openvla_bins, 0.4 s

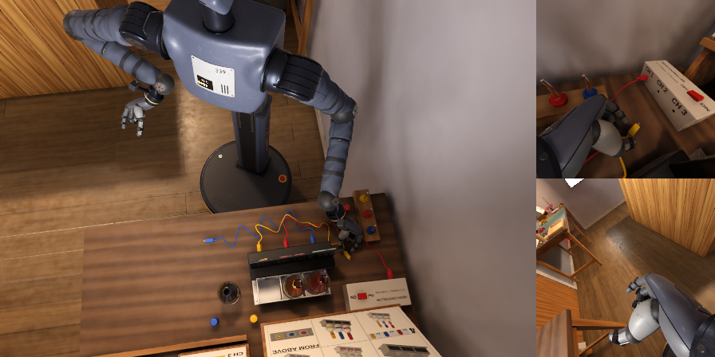R -502 -181 1323, -27 93 25, -79 -37 49, 53, tips 15 0 124, 15 93 125, 6 43 74, -10 40 66, -22 39 59. L 290 257 1319, -10 89 45, -99 -3 -16, 14, tips 15 -26 125, 15 -67 126, 6 -43 74, -10 -41 63, -21 -38 58. Base. Camera 1350, 2 -35 -94

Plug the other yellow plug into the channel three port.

128 128 128 128 128 128 140 128 128 128 128 128 128 128 128 128 128 128 128 128 128 128 126 123 126 126 144 94 41 128 128 128 128 128 128 128 128 128 128 128 129 128 128 128 128 128 128
